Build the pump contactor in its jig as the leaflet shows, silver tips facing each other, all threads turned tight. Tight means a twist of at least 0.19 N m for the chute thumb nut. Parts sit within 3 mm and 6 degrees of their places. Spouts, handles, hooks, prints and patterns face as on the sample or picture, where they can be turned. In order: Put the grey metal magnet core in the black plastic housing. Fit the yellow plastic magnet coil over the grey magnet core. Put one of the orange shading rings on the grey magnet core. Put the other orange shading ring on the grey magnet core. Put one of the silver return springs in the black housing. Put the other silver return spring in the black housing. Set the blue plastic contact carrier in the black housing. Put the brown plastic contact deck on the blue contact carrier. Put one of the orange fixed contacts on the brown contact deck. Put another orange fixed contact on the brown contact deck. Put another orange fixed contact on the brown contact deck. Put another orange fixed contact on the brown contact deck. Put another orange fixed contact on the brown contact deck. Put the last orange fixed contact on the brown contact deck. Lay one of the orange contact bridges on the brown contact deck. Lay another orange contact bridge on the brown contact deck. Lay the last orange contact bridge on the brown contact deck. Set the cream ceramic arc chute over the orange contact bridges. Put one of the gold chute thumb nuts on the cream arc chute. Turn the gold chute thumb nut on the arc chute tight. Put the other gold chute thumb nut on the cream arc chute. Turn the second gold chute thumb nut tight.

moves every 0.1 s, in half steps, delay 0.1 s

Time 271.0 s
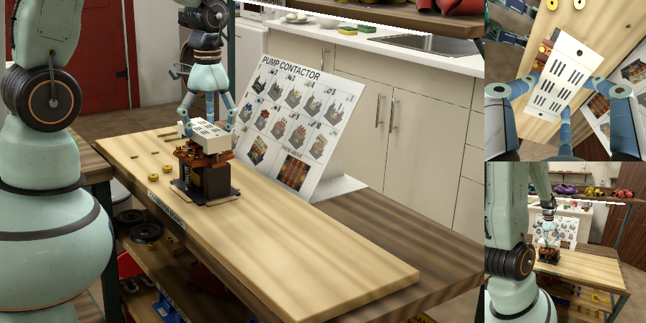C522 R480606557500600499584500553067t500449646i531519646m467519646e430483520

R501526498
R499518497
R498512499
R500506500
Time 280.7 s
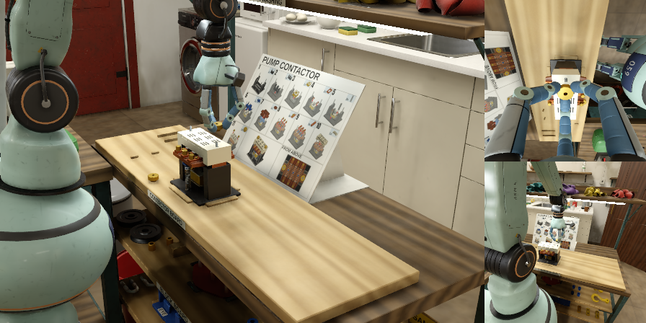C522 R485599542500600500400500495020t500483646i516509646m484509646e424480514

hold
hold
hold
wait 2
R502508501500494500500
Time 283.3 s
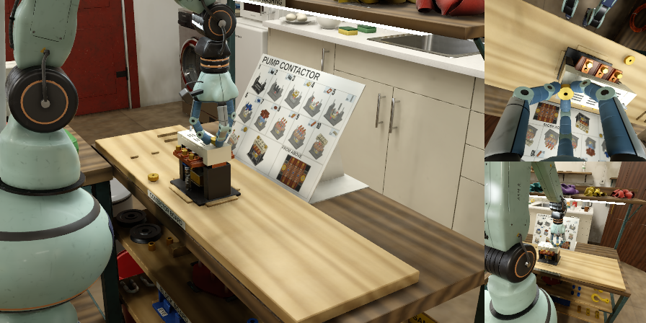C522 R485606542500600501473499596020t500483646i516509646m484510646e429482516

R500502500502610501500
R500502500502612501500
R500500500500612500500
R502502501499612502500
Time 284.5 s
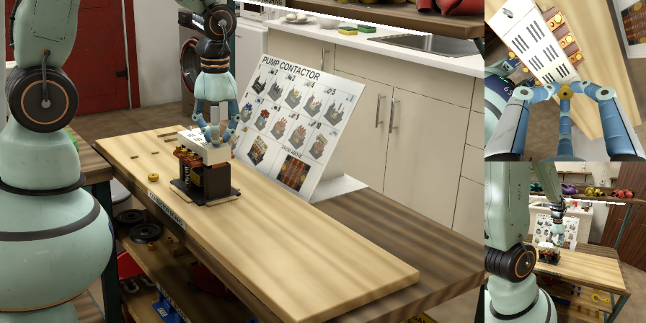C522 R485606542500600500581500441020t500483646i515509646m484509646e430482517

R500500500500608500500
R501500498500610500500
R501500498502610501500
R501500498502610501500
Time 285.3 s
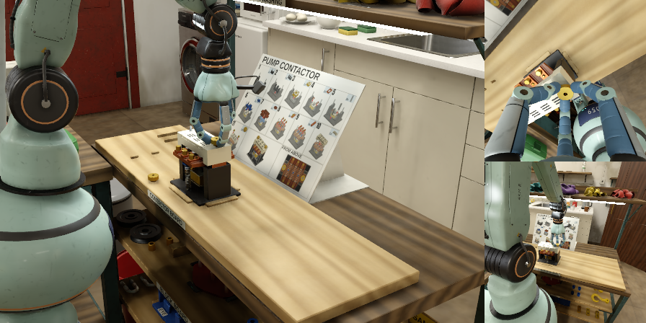C522 R485607542500600500437500422020t500483646i515509646m483509646e430482517

R500500500500534500500
Rt499513494i482492490m520490489
hold
R502500501500500500500
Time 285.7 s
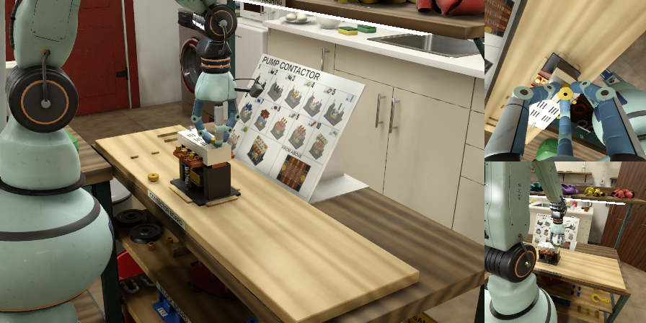C522 R485607542500600500422500437020t500483646i515509646m483509646e430482517

Rt499510496i487494493m515492492
Rt500503499i495498498m505497498
Rt500499500i501500500m499500500
Rt500497500i502501500m497501500
Rt500495500i504502500m496502500
Rt500492500i506503500m495503500
hold
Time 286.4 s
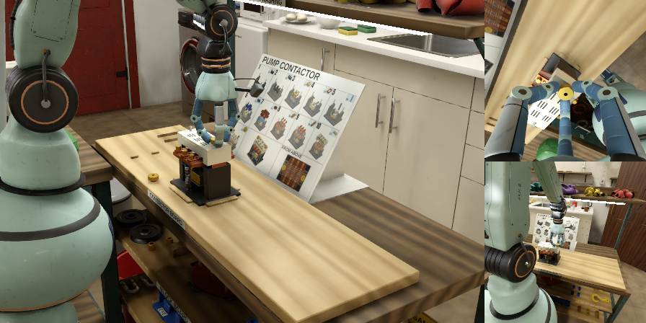C522 R485607542500600500422500437026t500480646i518511646m480511646e430482517

Rm498501500
hold
Ri501500500
hold
R498500499
R497500501500496500500
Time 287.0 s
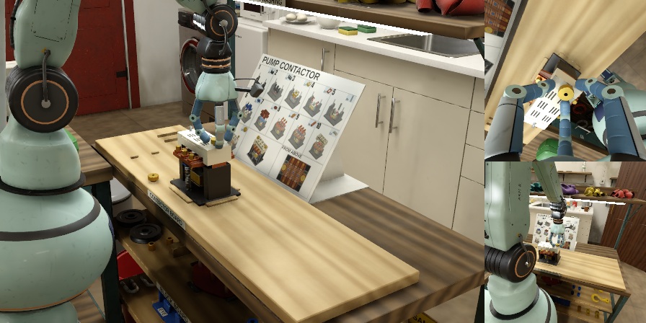C522 R485607542500600500422500437037t500474646i523514646m477513646e430482517

R497500501500478500500
R500500500500454500500
R500500500500424500500
R500500500500402500500
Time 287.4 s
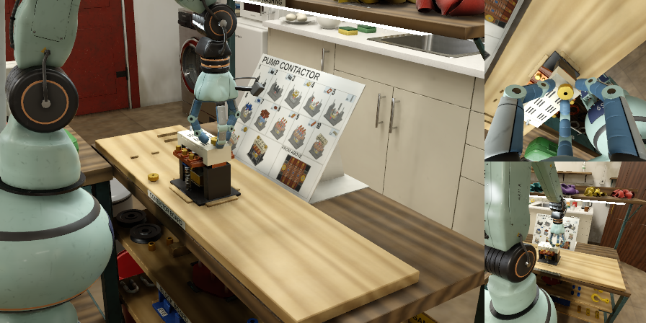C522 R485607542500600500434500425037t500474646i523513647m477513646e430482517

R500500500500394500500
R500500500498390499500
R500500500498390499500
R500500500500390500500
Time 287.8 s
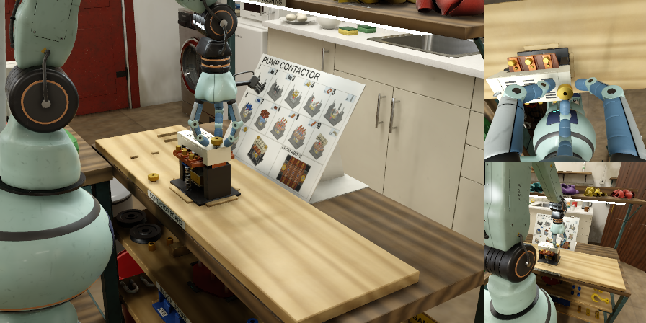C522 R485607542500600500505500400037t500474646i523513647m477513646e430482517

R500500500500392500500
R500500500500390500500
R500500500500390500500
R500500500500392500500
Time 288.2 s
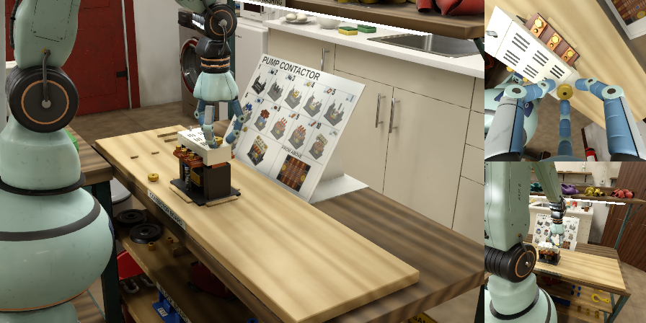C522 R485607542500600500577500436037t500474646i523513647m477513646e430482517

R500500500500390500500
R498500499500390500500
R500500500500392500500
R500500500500390500500
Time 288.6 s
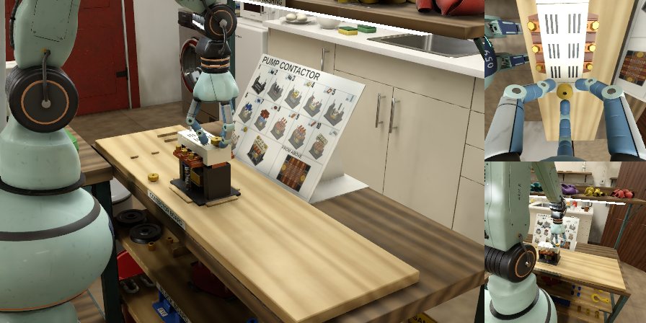C522 R485607542500600500599500513037t500474646i523513647m477513646e430482517

R500500500500390500500
R500500500500392500500
R500500500498392499500
R500502500498390499500
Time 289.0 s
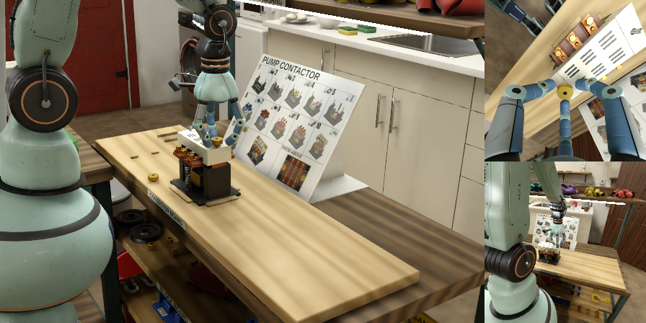C522 R485607542500600501558500581037t500474646i523513647m477513646e430482517

R500500500500388500500
R500500500500390500500
R500500500501392498500
R500500500500392500500
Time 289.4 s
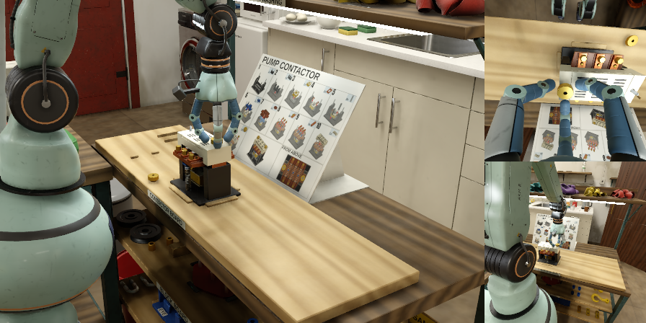C522 R485607542500600500480500598037t500474646i523513647m477513646e430482517

R500500500498392499500
R500500500498390499500
R500500500500392500500
R500500500500396500500
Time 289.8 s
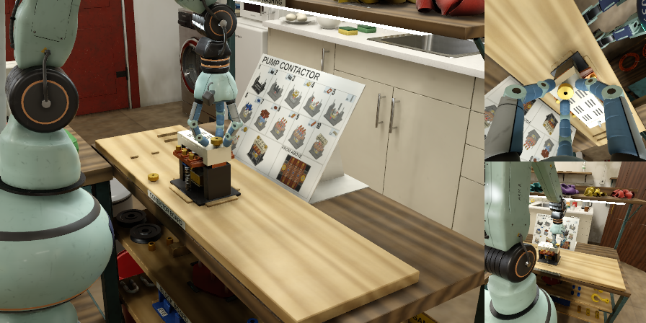C522 R485607542500600500414500551037t500474646i523513647m477513646e430482517

R500500500500414500500
R500500500500438500500
R500500500500466500500
hold
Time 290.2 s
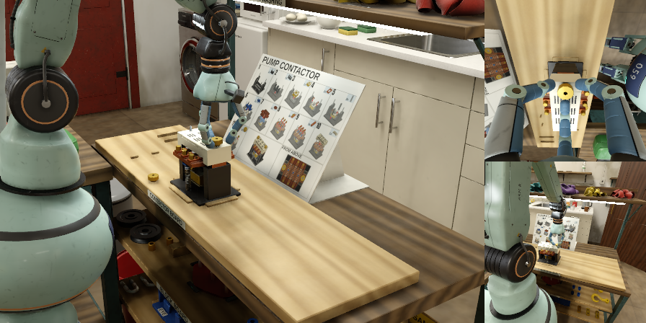C522 R485607542500600500401500490037t500474646i523513647m477513646e430482517

hold
Rt500505500i495497500m505498500
Rt500511500i490494500m510495500
Rt500511500i490494500m510494500
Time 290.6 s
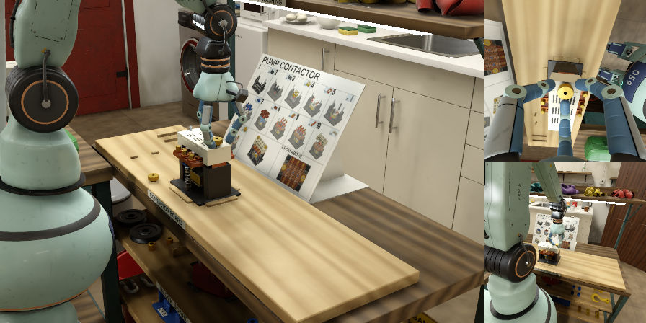C522 R485607542500600500401500485035t500475646i522513647m477513646e430482517

Rt500501500i498499499m502499499
Rt500503497i493496496m506496496
Rt500509494i486492491m513492491
Rt500514493i482490489m517490490
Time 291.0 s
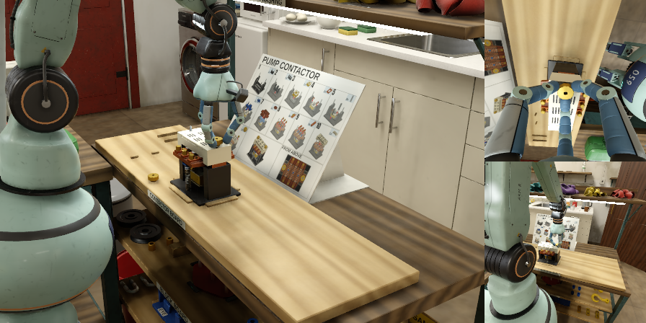C522 R485607542500600500401500485023t500480646i517510647m483510646e430482517

Rt500513494i483490490m516491491
hold
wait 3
R500498500501504498500
R500498500500522500500
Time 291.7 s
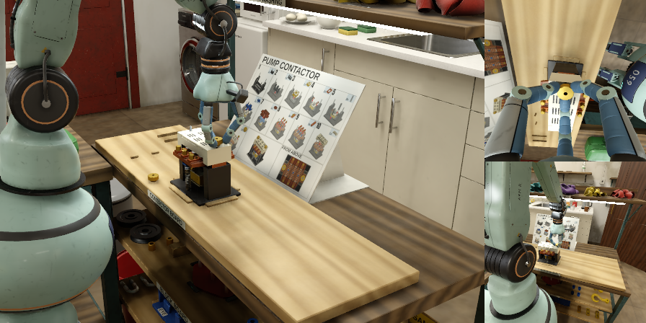C522 R485607542500600500401500485020t500482645i516509646m484509645e430482517

R500498500500546500500
R500498500500576500500
R500498500500598500500
R500498500502606501500
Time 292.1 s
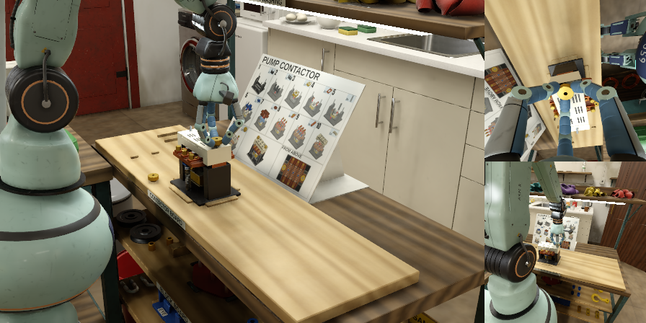C522 R485607542500600500404500528020t500482645i516509646m484509645e430482517

R500498500502610501500
R500498500500610500500
R500498500500608500500
R500498500500610500500
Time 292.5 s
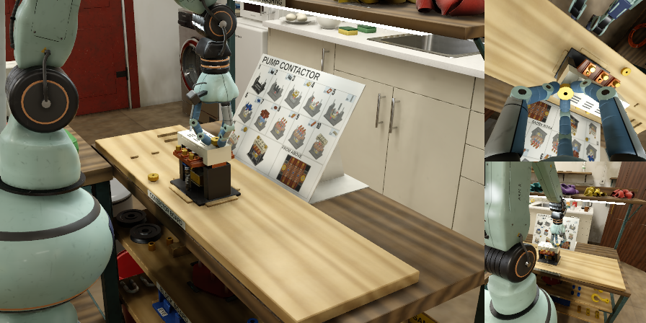C522 R485607542500600500455500589020t500482645i516509646m485508645e430482517

R500498500502610501500
R500498500502610501500
R500498500502610501500
R500498500500610500500
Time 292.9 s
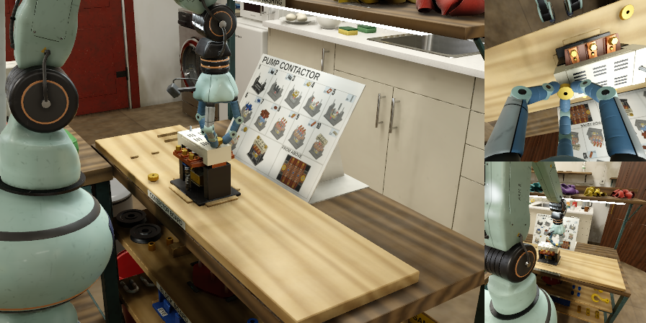C522 R485607542500600500535500594020t500482645i516509646m485508645e430482517

R500498500500610500500
R500498500502610501500m515493492
R500498500502610501500
R502498501500610500500
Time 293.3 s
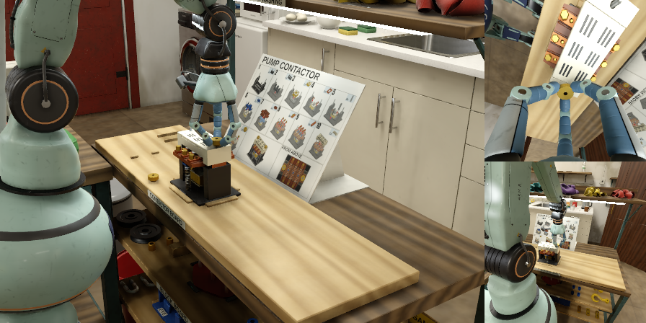C522 R485607542500600500592500538020t500482645i516509646m485509645e430482517

R502498501500610500500
R502498501502610501500
R502498501502608501500
R502498501500608500500
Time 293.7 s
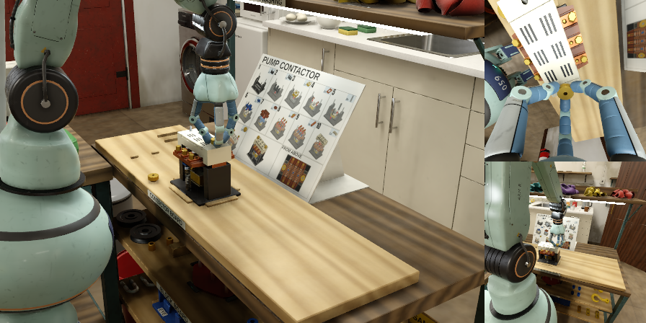C522 R485607542500600500591500458020t500482645i516509646m485509645e430482517

R502498501500610500500
R502498501500610500500
R502498501500608500500
R502496501500610500500
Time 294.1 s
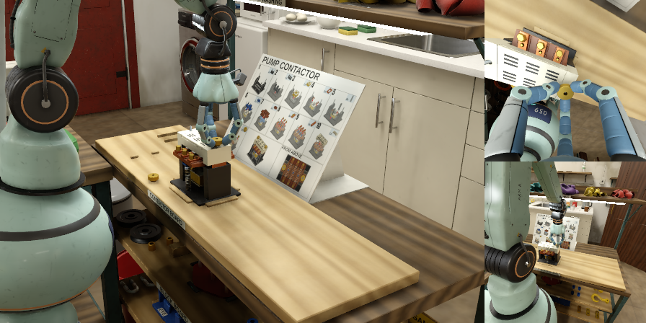C522 R485607542500600500532500405020t500482645i516509646m484509645e430482517

R503496499500610500500
R503498499500610500500
R500498500500606500500
R500496500500586500500
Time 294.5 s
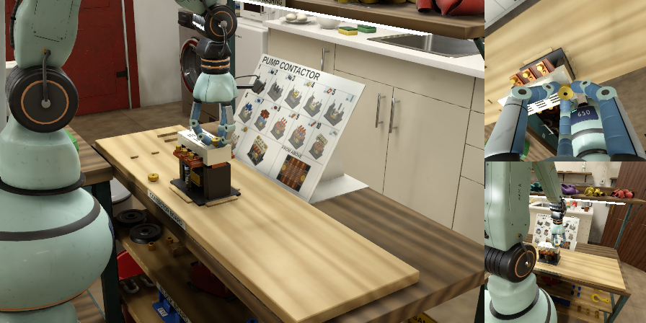C522 R485607542500600500452500412020t500482645i516509646m484509645e430482517

R501496498500562500500
R501498498500534500500
hold
hold
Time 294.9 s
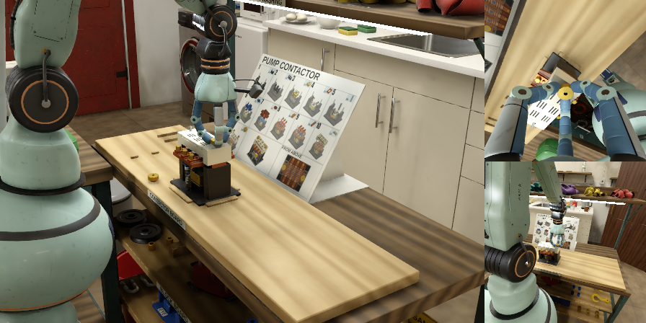C522 R485607542500600500422500437020t500482645i516509646m484509645e430482517

Rt500509496i488492493m511493494
Rt500503499i496497498m504498498
Rt500499500i501501500m499501500
Rt500497500i503502500m498502500
R500498500t500496500i504502500m497502500
hold
Ri503502500m498501500
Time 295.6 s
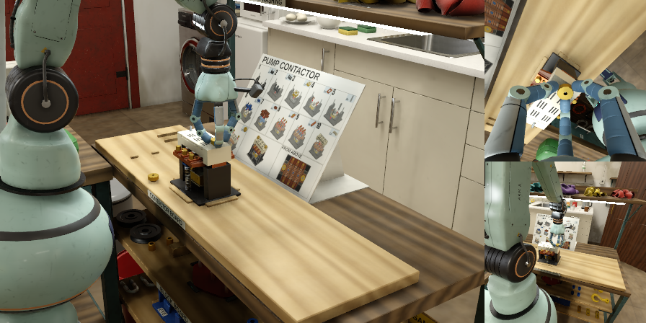C522 R485607542500600500422500437027t500479646i518510646m482511646e430482517

Rt500498500i502502500m497501500
Rt500497501i502502501m497501501
Rm498501501
hold
R500498500i501500500m499501500
R500498500500496500500
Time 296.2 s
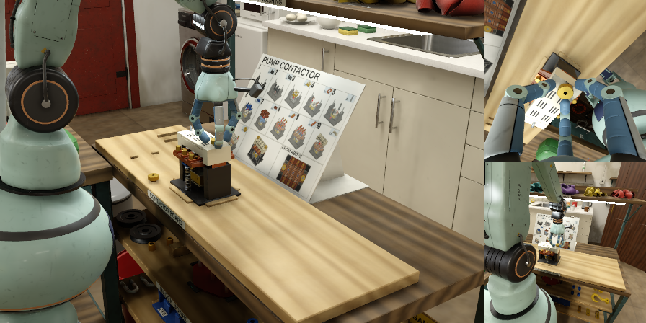C522 R485607542500600500422500437036t500474647i522513647m478513647e430482517

R501498498500478500500
R500500500500454500500
R500500500501424498500
R500500500501402498500
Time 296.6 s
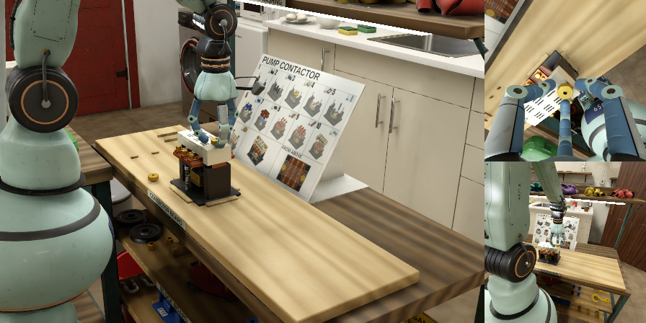C522 R485606542500600500440500420036t500474647i523513647m477513647e430482517

R498500499498394499500
R498500499498390499500
R500500500500390500500
R500500500500392500500
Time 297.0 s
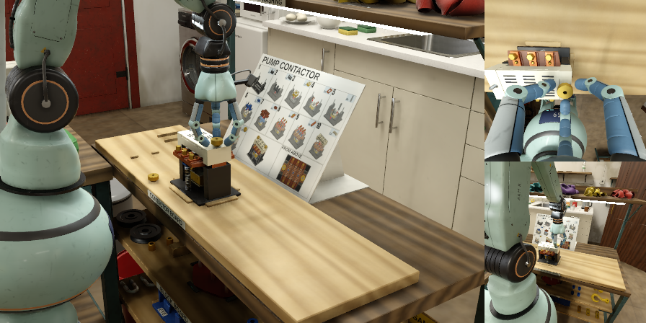C522 R485606542500600500516500401036t500474647i523513647m477513647e429482517

R500500500500392500500
R500500500500390500500
R500500500500390500500
R500500500498392499500
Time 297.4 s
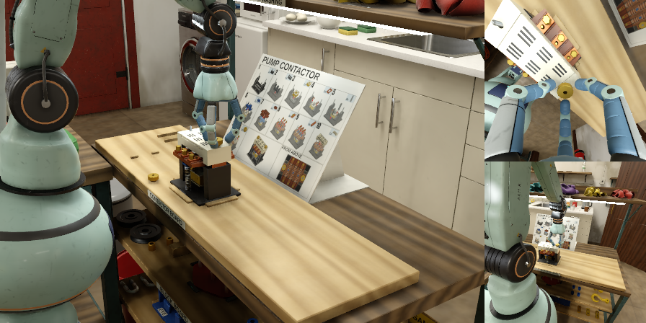C522 R485606542500600501584500445036t500474647i523513647m477513647e430482517

R500500500498390499500
R500500500500390500500
R500500500500392500500
R500500500500390500500
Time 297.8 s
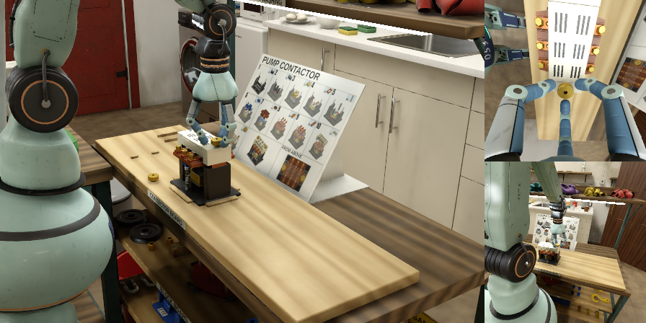C522 R485606542500600500597500523036t500474647i523513647m477513647e429482517

R500500500500390500500
R500500500500390500500
R500500500498390499500
R500500500498390499500
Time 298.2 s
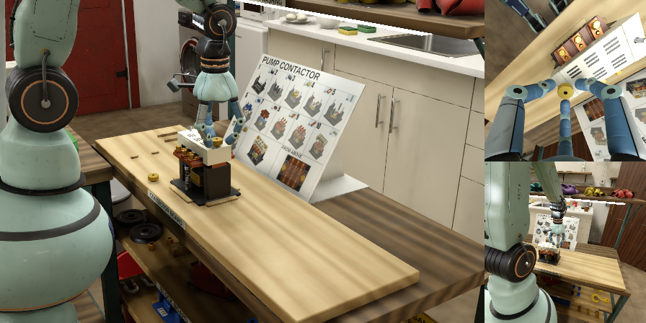C522 R485606542500600500549500587036t500474647i523513647m477513647e430482517

R500500500500392500500
R501500498500390500500
R501500498500390500500
R500500500500390500500
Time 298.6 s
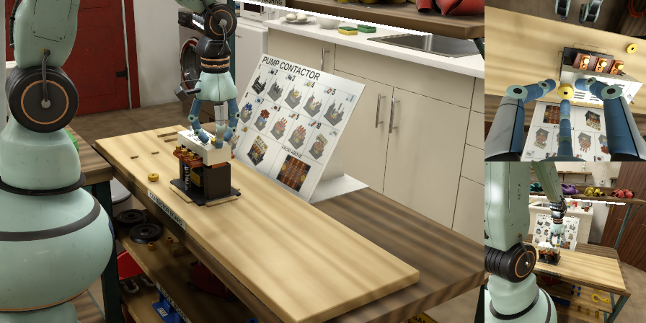C522 R485606542500600500469500595036t500474647i523513647m477513647e430482517

R501500503499390497500
R502500501499392497500
R500500500500390500500
R498500499500394500500
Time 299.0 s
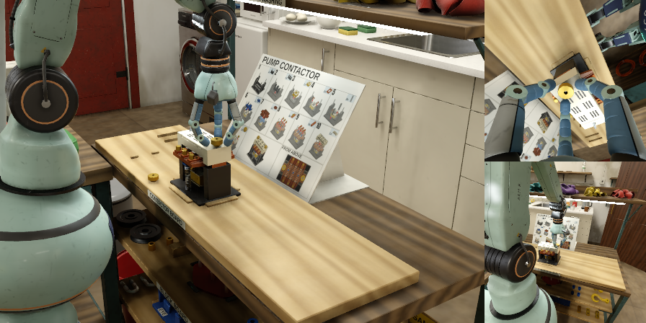C522 R485606542500600500409500543036t500474647i523513647m477513647e430482517

R500500500500412500500
R500500500500438500500
R500500500500468500500
R500500500500490500500
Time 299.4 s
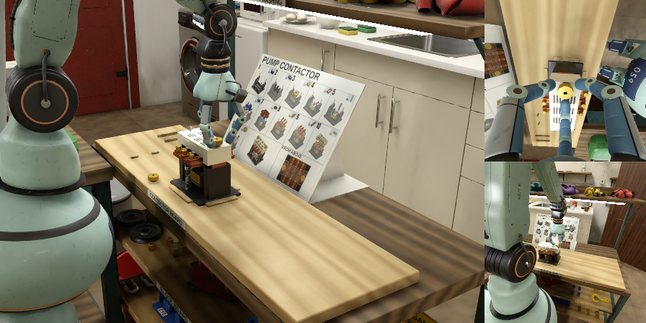C522 R485606542500600500401500486036t500474647i523513647m477513647e430482517

hold
hold
Rt500512500i490494500m510494500
hold
Rt500508500i490494500m510494500
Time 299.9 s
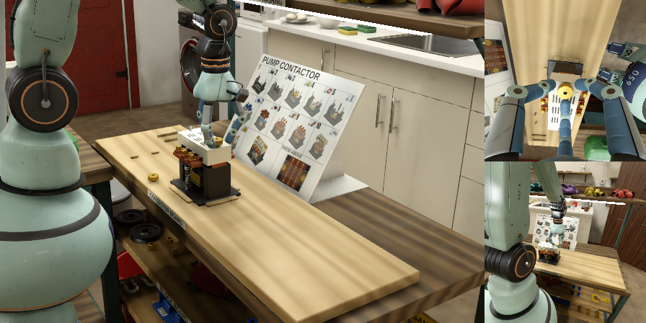C522 R485606542500600500401500484033t500476647i521512647m478512647e430482517

Rt500504498i495497497m506497497
Rt500509495i489494493m512493493
Rt500512493i485492490m515491490
Rt500510494i488493493m513492492
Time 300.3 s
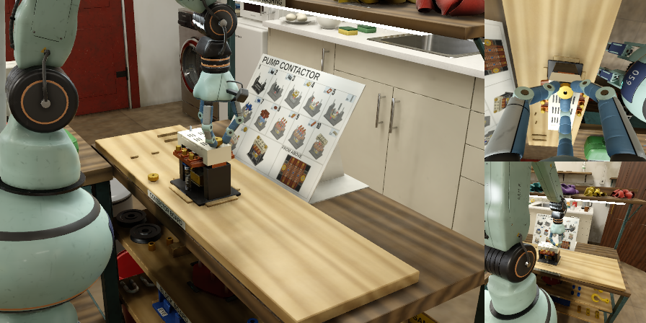C522 R485606542500600500401500485021t500482647i516509647m483510647e430482517

hold
hold
Rt500510496
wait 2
R500498500500512500500
R500498500500534500500
R500498500500560500500
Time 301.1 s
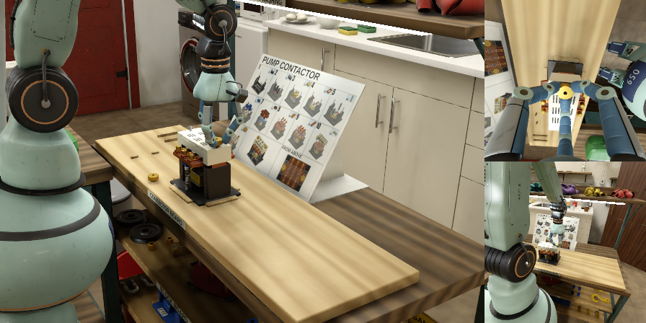C522 R485607542500600500401500488021t500482646i516509646m484510646e430482517

R501498498500588500500
R501498498500604500500i488494494m511491494
R500498500500608500500t500511495i486493493m513490492
R500498500500608500500t500512494i484491491m515489491
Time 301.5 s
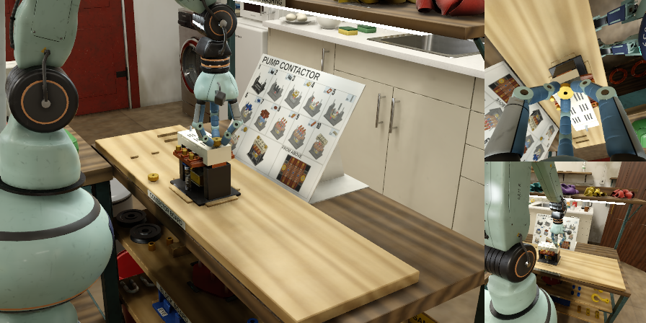C522 R485607542500600500412500547021t500483646i516509646m484510646e430482517

R500498500500608500500t500514493i483491490m517488490
R500498500502610501500
R500498500502610501500
R500498500500610500500
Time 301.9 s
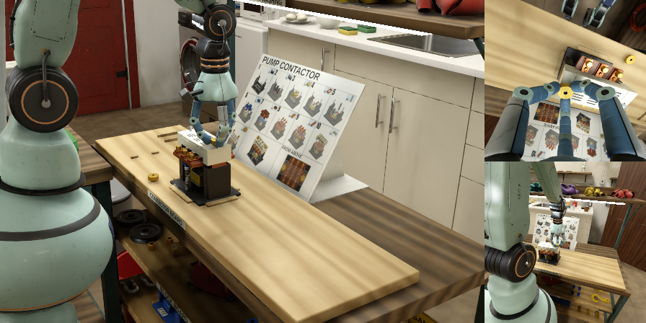C522 R485607542500600500473500596020t500483646i516509646m484510646e430482517

R500498500500610500500
R500498500502610501500
R500498500502610501500
R500498500502608501500
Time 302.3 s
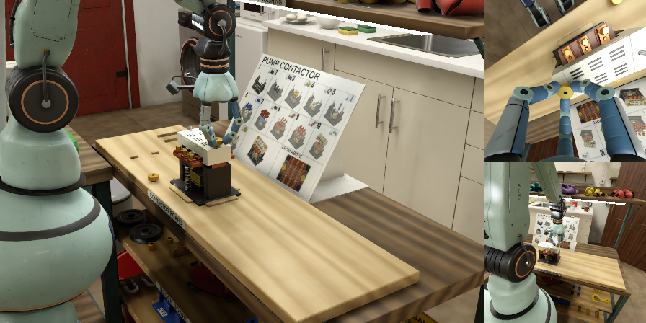C522 R485607542500600500553500585020t500483646i516509646m484509646e430482517

R500498500500610500500
R500498500500610500500
R500498500502610501500
R500498500502610501500
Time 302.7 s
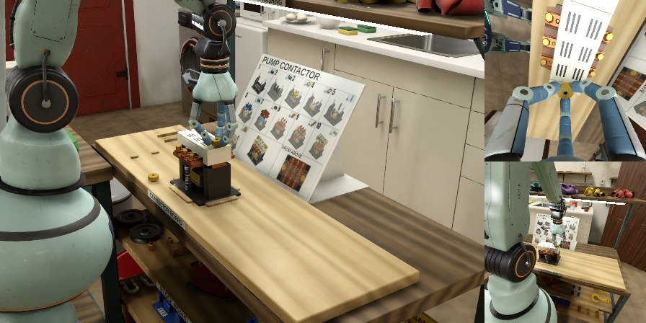C522 R485607542500600500598500518020t500483646i516508646m484509646e430482517

R500498500500610500500
R500498500500610500500
R500498500502610501500
R501498498502610501500m516488490
